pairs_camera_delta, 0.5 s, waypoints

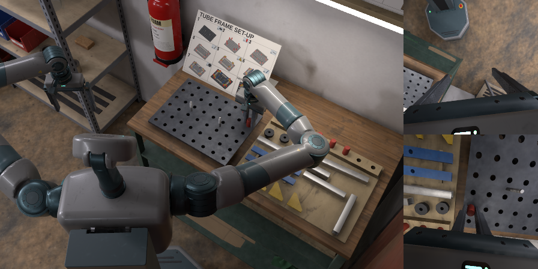R 202 -53 1791, 2 56 83, -82 -47 34, 23. L -485 -106 1627, 2 57 82, -100 3 1, 128. Base. Camera 1510, -2 -56 -82

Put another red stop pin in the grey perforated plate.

R: position x=+0 y=-3 z=-5 grip=+12 | L: position x=+0 y=+0 z=+0 rotation rx=+0.1 ry=+0.0 rz=+0.0 | base forward=+0 left=+0 turn_left=+0.0
